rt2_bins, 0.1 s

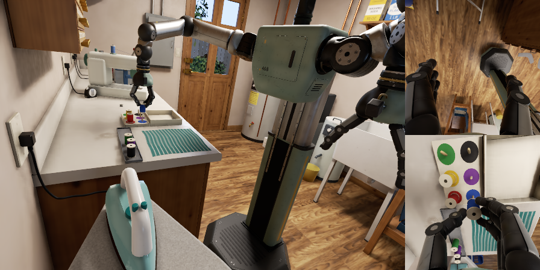R 541 -407 114, 1 0 -100, -99 12 -1, 23, tips 0 -19 144, 23 14 145, 0 22 147, -23 14 145. L 348 437 221, 0 0 -100, 0 -100 0, 126, tips 0 76 145, 23 -74 147, 0 -74 147, -23 -74 147. Base. Camera 855 566 391, -54 -75 -38, -84 53 12

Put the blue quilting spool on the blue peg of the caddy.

0 129 127 126 131 131 128 238 128 128 128 128 128 128 128 128 128 128 128 128 128 128 128 128 128 128 0 128 128 128 128 128 128 128 128 128 128 128 128 128 128 128
